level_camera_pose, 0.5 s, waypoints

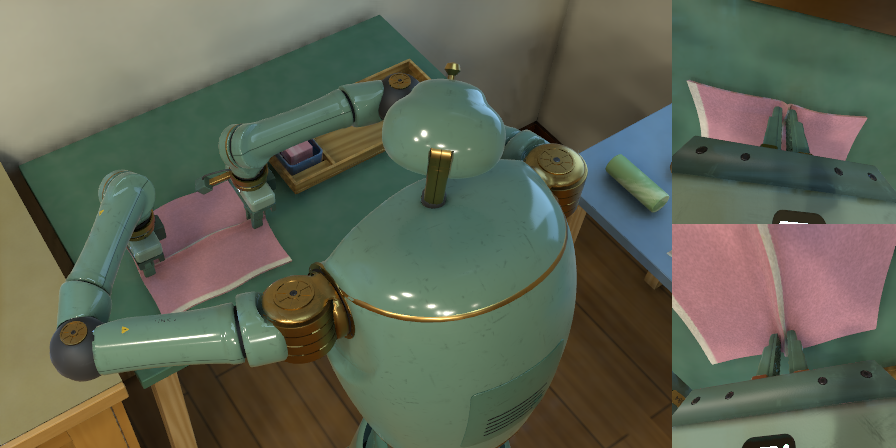R -141 1303 1023, 1 100 3, -51 -2 86, 12. L -331 1304 907, 0 100 0, -51 0 86, 8. Base. Camera 2169, 1 79 61, 100 -1 0
R465826506501600503449498586012 L417826477500600500449500586008 B500500500

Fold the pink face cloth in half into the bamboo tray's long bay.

R465821506500600503449498586005 L417821477500600500449500586007
